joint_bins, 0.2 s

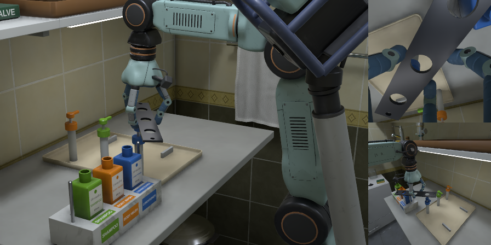R joints 26 -12 88 6 88 -39, 368 -131 1033, 6 -3 -100, 97 24 5, 51, tips 0 -39 147, 27 16 145, -26 15 146. Torso joints 21. Base. Camera 207 1044 1428, 5 -95 -32, -100 -5 0

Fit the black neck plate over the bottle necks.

97 129 122 120 132 194 63 128 128 128 128 128 128 128 128 128 128 128 128 128
